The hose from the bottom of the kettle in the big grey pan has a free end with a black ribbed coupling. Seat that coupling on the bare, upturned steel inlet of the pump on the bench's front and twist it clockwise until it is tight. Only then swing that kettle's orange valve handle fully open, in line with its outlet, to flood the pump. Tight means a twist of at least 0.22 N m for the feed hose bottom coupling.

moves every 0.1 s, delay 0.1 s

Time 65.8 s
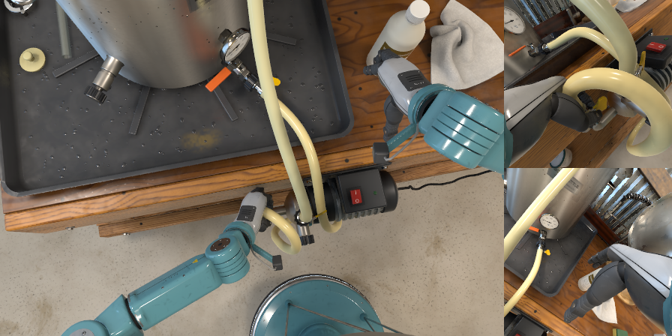C579 R552667309500600500482500598096t515488623i521606624m504606625e613664275 L508750270527596498493500400013t527463621i523440625m506430627e432693206

L491502499
L492500499
L493499499
L494497499
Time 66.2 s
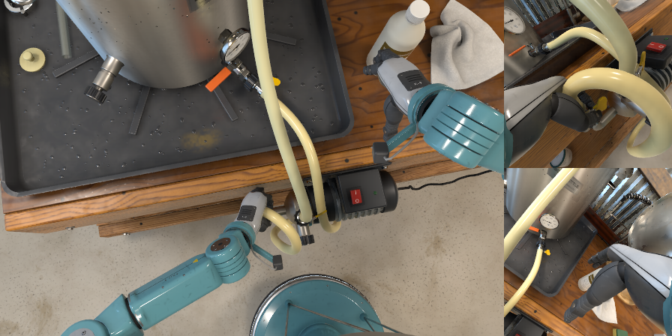C579 R552667309500600500482500598096t515488623i521606624m504606625e613664275 L508750270527596498493500400013t526463621i523440625m506430627e432693206

hold
L493498500499500501500
hold
hold
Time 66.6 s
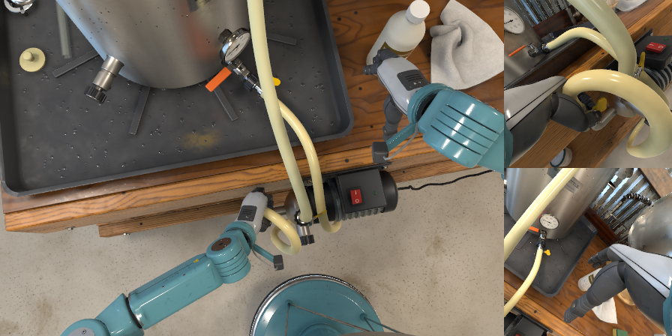C579 R552667309500600500482500598096t515488623i521606624m504606625e613664275 L508750270527596498492500400013t525463622i523441624m506430627e432692206

hold
L499500499500500500500
hold
hold
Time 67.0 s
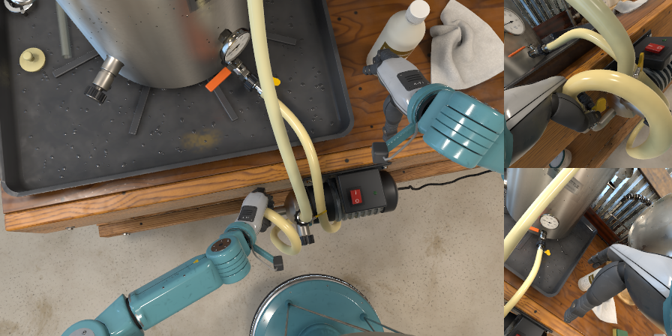C579 R552667309500600500482500598096t515488623i521606624m504606625e613664275 L508750270528596499492501400011t523463622i523443624m506430627e432693206

hold
L500500500500500500500
Lt497479491i499507497
hold
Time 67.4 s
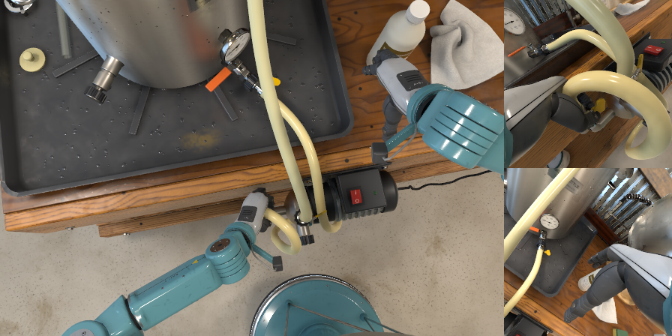C579 R552667309500600500482500598096t515488623i521606624m504606625e613664275 L509750270530595499492501400009t522463622i522445623m505431627e432693206

hold
hold
L500500500500500500500
hold
hold
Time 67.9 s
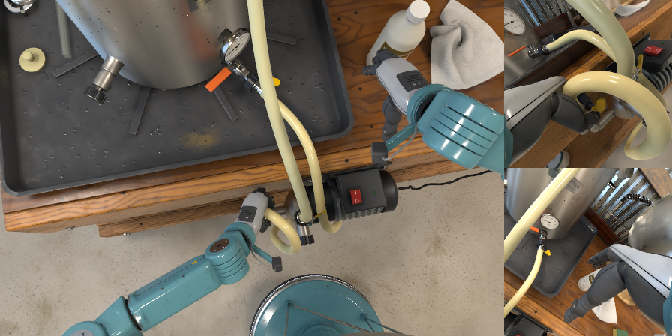C579 R552667309500600500482500598096t515488623i521606624m504606625e613664275 L509750270531595499492502400009t522462622i523445623m505431627e432693205

Lt499479491i499504498m500521491
Lt499487495i500502499m500513495
Lt500498499i500501500m500502499
Lt500501500i500499500m499499500
Lt500501500i500499500m500499500
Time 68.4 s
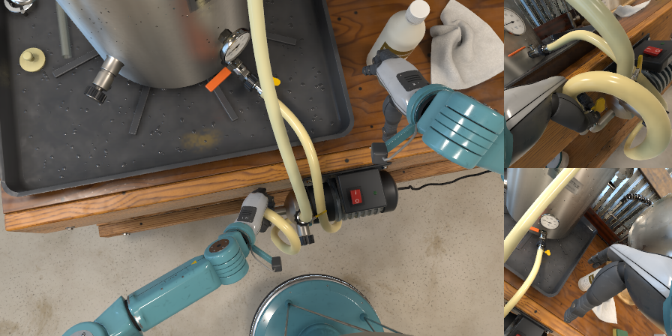C579 R552667309500600500482500598096t515488623i521606624m504606625e613664275 L509750270530595499492502400011t523464622i523445623m506430627e432693206

Lt499501500i500498500m500498500
Lt499502500i500497500m500498500
Lt497510501i500488501m500494499
Lt494517502i501482502m500493499
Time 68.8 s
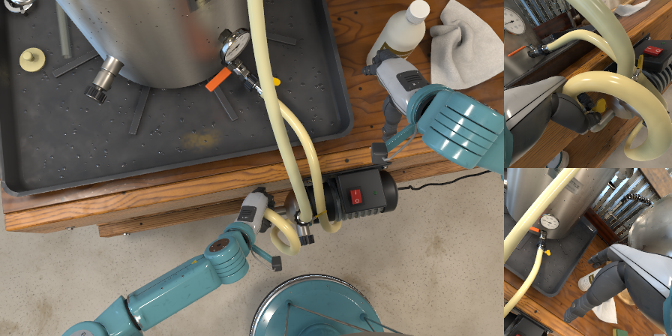C579 R552667309500600500482500598096t515488623i521606624m504606625e613664275 L509750270530595499492501400016t523466622i523442623m506428627e432693206

Lt492519502i501484502m501496499
Lt495510501m501499499
Lm501501499
Lt499499500
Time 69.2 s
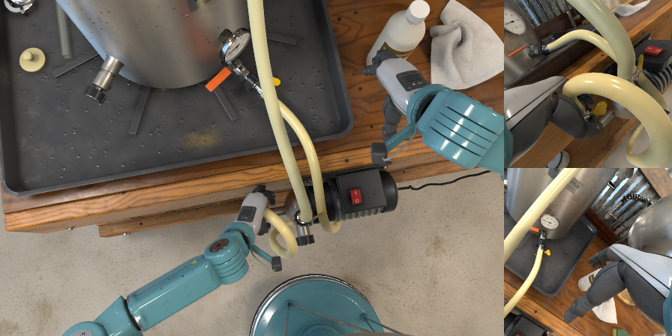C579 R552667309500600500482500598096t515488623i521606624m504606625e613664275 L509750270530595499492501400044t516483624i524425625m506423626e432693206

L499500500501500501500m500501500
L493499500503499503500
L490499499505498505500
L492500499508497504500
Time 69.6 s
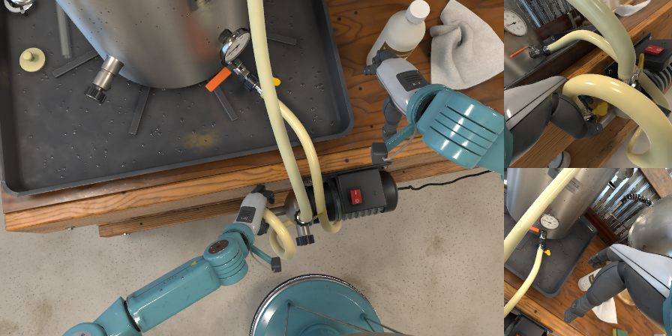C579 R552667309500600500482500598096t515488623i521606624m504606625e613664275 L507750270528596502493504400043t515482624i524424625m507424625e431693204

L496501499508498501500
L499500500505497500500
L500500501502497500500
L500500500501498500500
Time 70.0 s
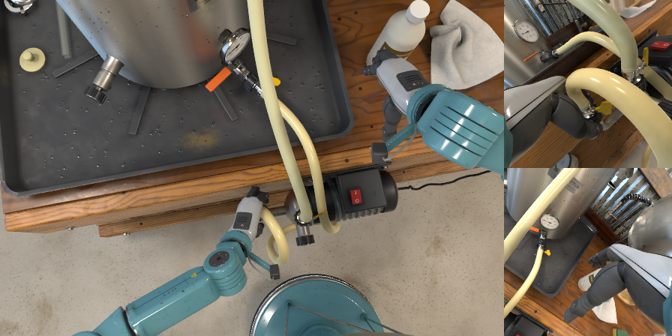C579 R552667309500600500482500598096t515488623i521606624m504606625e613664275 L505750271525596511497513401043t515482624i524424625m506424625e431695201

hold
hold
hold
hold
